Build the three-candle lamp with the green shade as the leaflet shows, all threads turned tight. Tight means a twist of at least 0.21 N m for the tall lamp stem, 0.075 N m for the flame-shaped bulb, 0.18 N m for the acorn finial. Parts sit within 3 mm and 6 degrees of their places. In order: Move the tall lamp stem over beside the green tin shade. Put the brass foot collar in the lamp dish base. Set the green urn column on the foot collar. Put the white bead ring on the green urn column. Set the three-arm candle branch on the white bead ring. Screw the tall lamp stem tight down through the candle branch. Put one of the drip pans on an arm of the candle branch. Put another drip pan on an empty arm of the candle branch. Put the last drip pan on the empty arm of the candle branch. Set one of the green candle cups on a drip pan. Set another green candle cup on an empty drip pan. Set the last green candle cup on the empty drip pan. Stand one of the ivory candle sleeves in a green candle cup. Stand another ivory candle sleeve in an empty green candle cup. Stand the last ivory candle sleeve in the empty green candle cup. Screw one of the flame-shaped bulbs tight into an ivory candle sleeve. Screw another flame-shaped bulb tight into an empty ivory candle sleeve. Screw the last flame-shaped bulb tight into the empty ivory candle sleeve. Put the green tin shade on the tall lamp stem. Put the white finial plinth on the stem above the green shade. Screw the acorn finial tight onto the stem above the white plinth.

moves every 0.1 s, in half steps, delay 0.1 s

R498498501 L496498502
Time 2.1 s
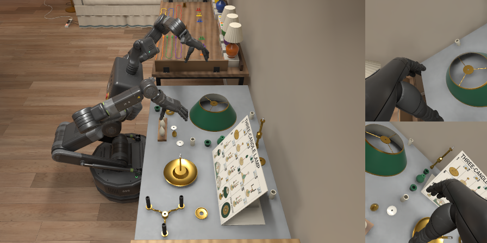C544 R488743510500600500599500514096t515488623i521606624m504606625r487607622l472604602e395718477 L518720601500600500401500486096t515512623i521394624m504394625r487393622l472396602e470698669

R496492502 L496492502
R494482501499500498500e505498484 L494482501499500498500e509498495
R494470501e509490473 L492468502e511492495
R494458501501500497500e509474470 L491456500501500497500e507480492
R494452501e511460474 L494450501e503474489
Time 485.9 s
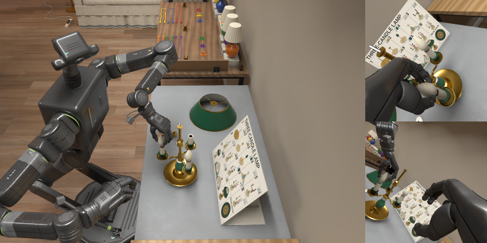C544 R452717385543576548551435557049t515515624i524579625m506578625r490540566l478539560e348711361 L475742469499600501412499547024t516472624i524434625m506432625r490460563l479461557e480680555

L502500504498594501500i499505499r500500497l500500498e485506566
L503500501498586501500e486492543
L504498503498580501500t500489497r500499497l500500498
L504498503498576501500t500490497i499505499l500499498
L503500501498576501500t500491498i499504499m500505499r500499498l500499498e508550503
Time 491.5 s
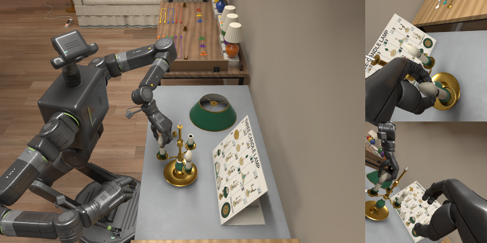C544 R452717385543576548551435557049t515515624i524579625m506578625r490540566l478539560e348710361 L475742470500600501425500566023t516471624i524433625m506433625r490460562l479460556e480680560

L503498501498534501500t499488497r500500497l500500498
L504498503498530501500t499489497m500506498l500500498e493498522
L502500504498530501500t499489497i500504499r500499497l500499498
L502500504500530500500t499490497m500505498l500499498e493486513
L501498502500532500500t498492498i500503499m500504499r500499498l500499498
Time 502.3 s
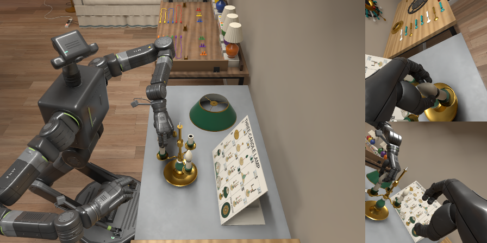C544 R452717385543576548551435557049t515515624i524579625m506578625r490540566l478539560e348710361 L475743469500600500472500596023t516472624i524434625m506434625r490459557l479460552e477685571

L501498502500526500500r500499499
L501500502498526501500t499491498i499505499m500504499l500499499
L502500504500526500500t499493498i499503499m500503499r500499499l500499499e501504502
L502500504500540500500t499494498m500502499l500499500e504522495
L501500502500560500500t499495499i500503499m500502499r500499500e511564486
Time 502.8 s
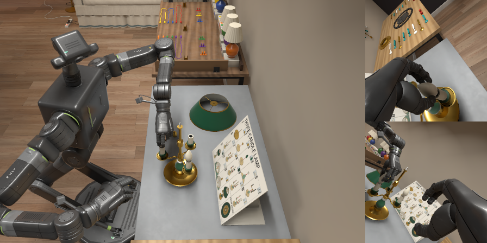C544 R452717385543576548551435557049t515515624i524579625m506578625r490540566l478539560e348710361 L475743469500600500497500600024t515472624i524433626m506433625r490458556l478459551e477687572

L501500502500576500500r500500501l501500501e514592470
L502500504500592500500t500492498i500504499m500504499
L501500502500594500500
L500500500497564499500r499499499l500500499
hold
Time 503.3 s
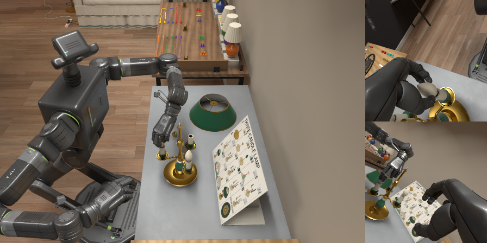C544 R452717385543576548551435557049t515515624i524579625m506578625r490540566l478539560e348710361 L476743469499600500563500577024t515473624i524434625m506433625r490458557l479458552e481702563

L499500503500504500500
hold
L501500502
hold
Lt500496499i499502499m500502499
L501500502499496498500t499500500i500501500m500501500
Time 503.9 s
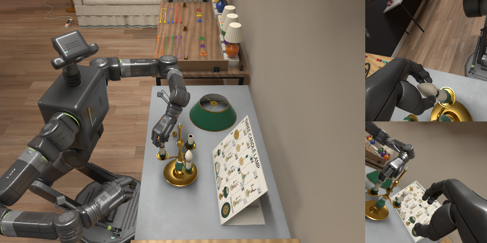C544 R452717385543576548551435557049t515515624i524579625m506578625r490540566l478539560e348710361 L476743469499600500567501574024t515473624i524434625m506434625r490457556l478458551e481704560

L501500502499490498500t500501500i500499500m500499500
L499498503500482500500t500502500i500498500m500498500
L502500504502460499500t500502500i500497500m500497500
L502500504501430497500t500502500
L499498503499412498500t500501500
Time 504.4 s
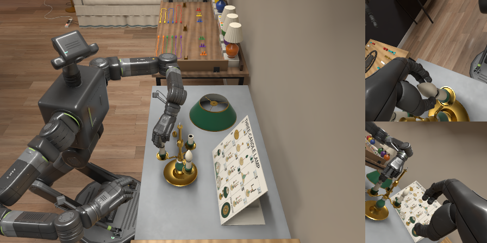C544 R452717385543576548551435557049t515515624i524579625m506578625r490540566l478539560e348710361 L476743469500600501549499587030t515476624i524431625m506431625r490457556l478458551e480703564

L496496502497410499500e489456535
L498496501498414501500e493464522
L500498500498414501500i500499500m500499500e498482501
L500500500500414500500r500500503l500501501
L500498500500410500500t500501500r500502506l501502505
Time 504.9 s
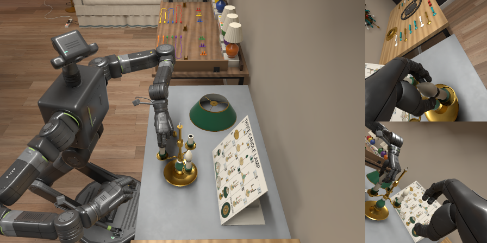C544 R452717385543576548551435557049t515515624i524579625m506578625r490540566l478539560e348710361 L475743470501600501472500596032t515476624i524430625m506430625r490457556l478458551e478695572

L503498501500402500500r500501504l500502504
L502498499499396498500r500502506
L502498499499392498500l501501503
L500500500500392500500e512486388
L501500502500394500500r500500502e499448386
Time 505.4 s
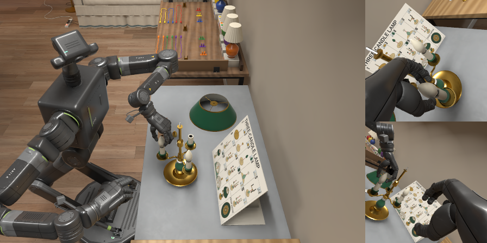C544 R452717385543576548551435557049t515515624i524579625m506578625r490540566l478539560e348710361 L475743469500600500407500537033t515477624i524430625m506429625r490460565l479461556e482693555

L501498502502410499500l500500502e490422406
L502496504502446499500
hold
hold
hold
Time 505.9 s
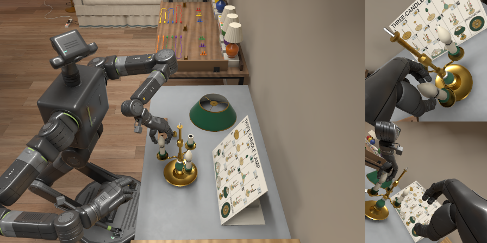C544 R452717385543576548551435557049t515515624i524579625m506578625r490540566l478539560e348709361 L475743469501600501401501486033t515477624i524430625m506429625r490459566l478461559e481683538

L500498500498502501500t500499500i499502500m500502500e497484499
L499498498498506501500t500496500i499505500m500505500l500500501e497478504
L500498500498516501500
L499498503500524500500t500496500i500503500
L499498503500530500500t501494499i500503499m500503499r500500499l501499499
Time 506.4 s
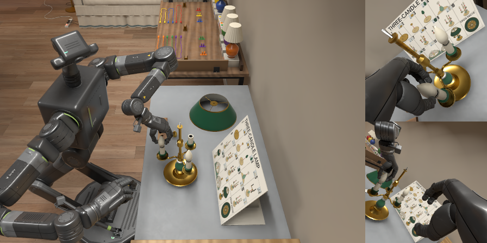C544 R452717385543576548551435557049t515515624i524579625m506578625r490540566l478539560e348710361 L475743469500600500400500494027t515475624i523433625m506432626r490459566l478461560e481680539

L499500503500534500500t501486496i499506498m500507497r500500497l501499497
L501500502500534500500t501484495i499508497m500508496
L501498502500536500500t501486496i499507498m500507497r500500497l501500497
L501498502500536500500i499508499m499508498r500500497
L501498502500500500500l501500498
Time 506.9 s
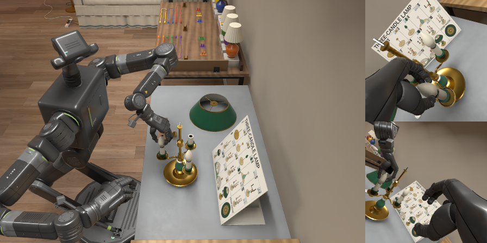C544 R452717385543576548551435557049t515515624i524579625m506578625r490540566l478539560e348710361 L475743469500600500403500525024t516472624i524434625m506434625r490459563l479461556e481681547

Lt500486497i499507498r500500497l500500498
hold
Lm500506498r500499497l500500498
hold
Lt501487496r500499497l500499498
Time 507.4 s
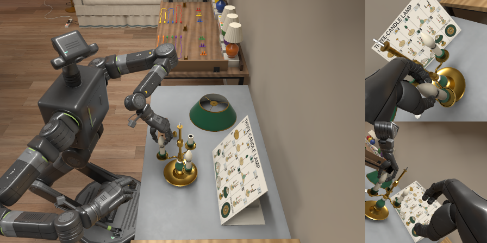C544 R452717385543576548551435557049t515515624i524579625m506578625r490540566l478539560e348710361 L475743469500600500402500522023t515473624i523435625m505434625r490459559l479461553e481681547

L501500502500508500500t500491497i500505499m501504498r500499498
L501500502500522500500t500493498i500504499l500499499
L499500503500550500500t500494499i500503500m501503499r500499499l500499499e497500551
L499500503500580500500t500492498i499503499r500499499
L500500504498598501500t501491498i499504499m500504499
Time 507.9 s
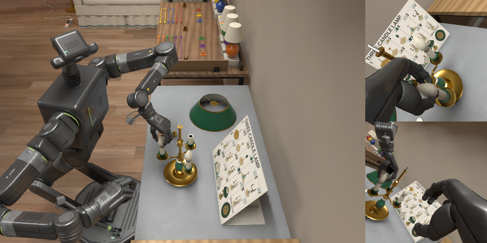C544 R452717385543576548551435557049t515515624i524579625m506578625r490540566l478539560e348710361 L475743469500600501411500546024t515473624i524434625m507434625r490458556l478459551e481681552

L500500504498600501500l500499500e484508582
L499500503498594501500e484494556
L501500502500584500500
L501500502498576501500
L501500502498576501500
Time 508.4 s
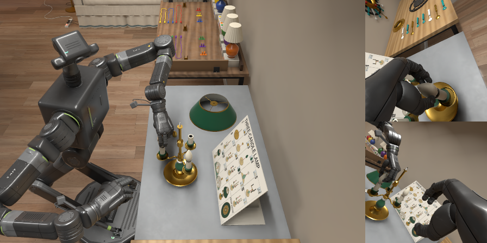C544 R452717385543576548551435557049t515515624i524579625m506578625r490540566l478539560e348710361 L475743469501600501467500595024t515473624i524434625m506434625r490457556l478458551e477682570

L501500502500576500500e510560497
L501500502499576498500e514590484
L501500502500584500500e515590468
L501498502500484500500t497492498e497478504
hold
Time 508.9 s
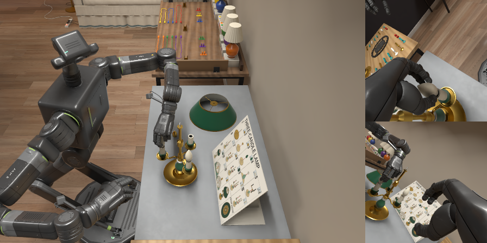C544 R452717385543576548551435557049t515515624i524579625m506578625r490540566l478539560e348710361 L476743469500600500537500593023t519473624i524435625m506435625r490457556l478458551e479698568

Lt495491498
hold
Lt501491498
L503500501500502500500t502490498m500505498
L503500501500514500500t502484496i499506498m499508497
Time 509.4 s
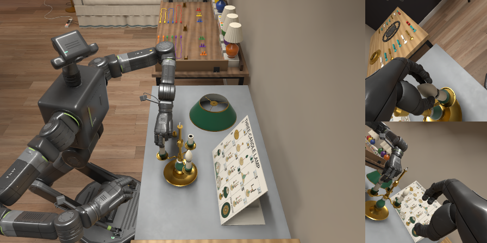C544 R452717385543576548551435557049t515515624i524579625m506578625r490540566l478539560e348710361 L475743469500600500514500599024t514473624i524435625m507434625r490457556l478458551e478691571

L503498501500524500500t502481495i499508498m499509497
L501498502500528500500t502479493i498509497m499510496
L501500502500528500500
L501500502500530500500t500479493i499510497m500510496
L501498502499528498500t498480494m500510497
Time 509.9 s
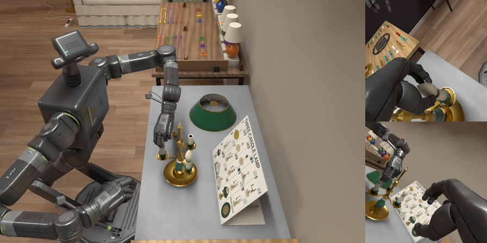C544 R452717385543576548551435557049t515515624i524579625m506578625r490540566l478539560e348710361 L475743469500600500532500595022t517472624i523435625m506435625r490457556l478458551e479694569

L501498502500520500500
L501500502500514500500
L499500503500512500500t496481494m500509497
L501500502500510500500t495482495i498509498m501508497
L501498502500500500500t495483495
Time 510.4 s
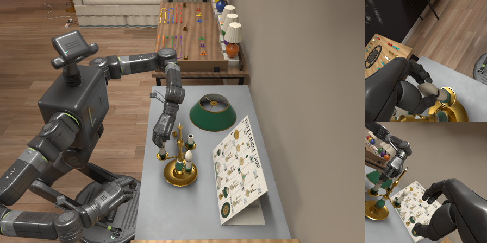C544 R452717385543576548551435557049t515515624i524579625m506578625r490540566l478539560e348710361 L475743469500600500548500588022t518472624i524435625m505435625r490457556l478458551e480697566

hold
Lt494483494m500507497
hold
hold
Lt495485496i499508498
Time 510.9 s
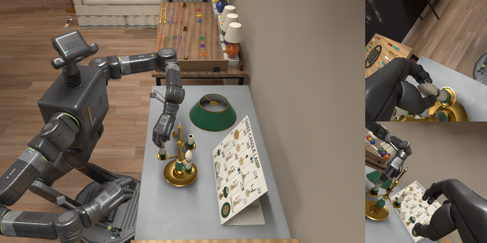C544 R452717385543576548551435557049t515515624i524579625m506578625r490540566l478539560e348710361 L475743469500600500548500588022t517472624i524435625m506435625r490457556l478458551e480697566

L501500502500502500500t498493498i500503499m500503499
Lt500501500i500499500m500499500
L501500502500500500500t500501500
Lt500502500i500498500m500498500
Lt499502500i500498500m500498500
Lt499504500i500496500m500496500
Lt499504500i500495500m500495500r500500503l501502502
Lt499503500r500501504l500501503
Lt498501500r500502507l500501504
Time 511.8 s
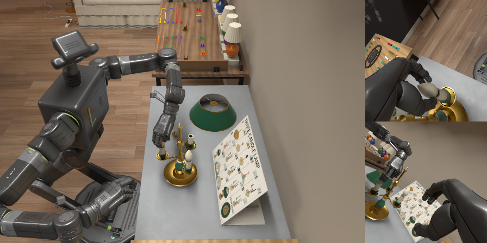C544 R452717385543576548551435557049t515515624i524579625m506578625r490540566l478539560e348710361 L476743469500600500548500588033t517477624i524430625m506430625r490457557l478458551e480697566

L499496503t499503500i500496500m500496500r500501504l500501503
L499492503t499503500r500499503l501502504
L501480502r500500502
L501466502l501500504
L499452503r500500502l500500502
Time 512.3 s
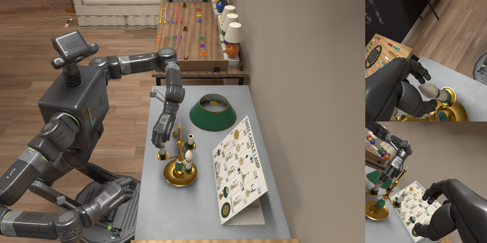C544 R452717385543576548551435557049t515515624i524579625m506578625r490540566l478539560e348710361 L475742469500600500548500588041t515481624i524425625m506425625r490458563l478461557e480696566

L499440503r500500502
L500440504r500501501e498466496
L499448507r500501501
L499466521500496500500
L498482539500492500500
